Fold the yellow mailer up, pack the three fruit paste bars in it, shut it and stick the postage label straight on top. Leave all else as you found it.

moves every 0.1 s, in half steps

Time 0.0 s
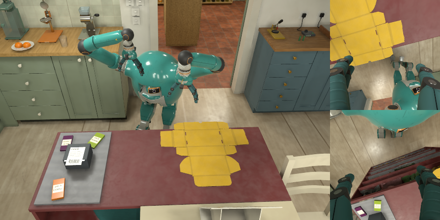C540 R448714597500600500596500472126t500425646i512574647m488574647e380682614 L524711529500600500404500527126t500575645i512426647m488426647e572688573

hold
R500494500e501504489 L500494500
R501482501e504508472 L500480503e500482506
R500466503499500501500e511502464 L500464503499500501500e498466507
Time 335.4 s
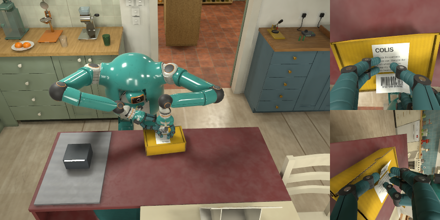C540 R488752515583556497555417487021t500480645i512519646m488519646e371688508 L500756501500600499400500498020t500519645i512483646m488481647e568710532

Rt500499500 Lt500501500i500488503
Lm500501500
hold
R499500499 Li500488504
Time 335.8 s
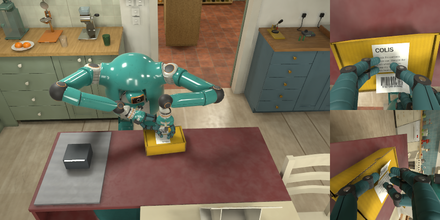C540 R488752515583556497555417487022t500479645i512519646m488519646e372688508 L500756501500600499400500498020t500519645i512482646m488481646e568710532

R493500498
R487500498
R486500499
R486498499 Lt500501500
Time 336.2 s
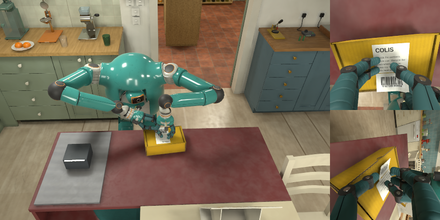C540 R485752515583556497555417487022t500479645i512519646m488519646e369688509 L500756501500600499400500498020t500519645i512482646m488481646e568710532

R487498501 Li500487504
R489500499
R487500498
R490500498
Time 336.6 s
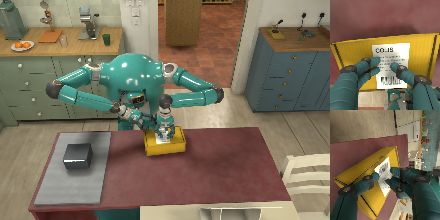C540 R483751515583556497555417487022t500479645i512519646m488519646e366687510 L500756501500600499400500498021t500520645i512482646m488482646e568710532

Lt500499500
hold
Li500486504
hold
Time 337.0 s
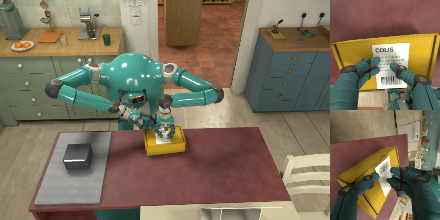C540 R482751515583556497555417487022t500479645i512519646m488519646e366686510 L500756501500600499400500498020t500519645i512482646m488482646e568710532

R485490498 L500510500503496500500
R458468498 L491508502503490500500
R439450495 L484506503503486500500
R440444492 L481506506503484500500
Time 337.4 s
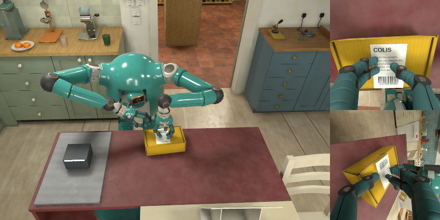C540 R474745514583556497555417487022t500479645i512519646m488519646e360677517 L498755501500600499400500492023t500519645i512476648m488482646e566710530

R443440490 L485508513503486500500i500493502
R445438490500498500500 L490510522i500497501
R458448492 L494510527i500500501
R480476496 L496510528i500503500e505496506
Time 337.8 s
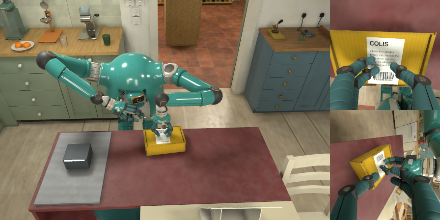C540 R463733512583555497554417487022t500479645i512519646m488519646e356657533 L496755504500600499401500487025t500519645i512472649m488482646e565710529

R496496498 L497510530i500504500
L497510530i500505500
L497510530i500505500
L495508531i500505500
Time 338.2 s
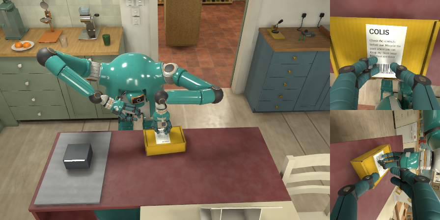C540 R462732512583556497555417487022t500479645i512519646m488519646e357656534 L495756510500600499401500487022t500519645i512478648m488482646e566708530

L496508525i500504500
Li500503500
L500506506
L500506503i500501500
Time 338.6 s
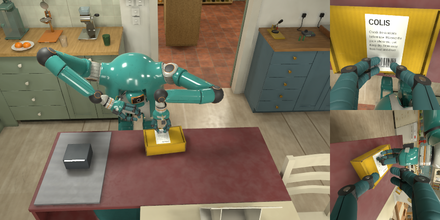C540 R462732512583556497555417487022t500479645i512519646m488519646e357656534 L495756513500600499401500487020t500519645i512482647m488482646e567708531

hold
L499506501503508500500
L498506504501522501500
L498506504501530501500
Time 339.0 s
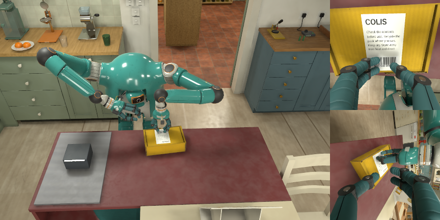C540 R462732512583556497555417487022t500479645i512519646m488519646e357656534 L495756514500600499400500496021t500519645i512481647m488482646e567709531

L498506504500534500500
L498506504500536500500i500501500
L498506504501536501500
L493506501503528500500
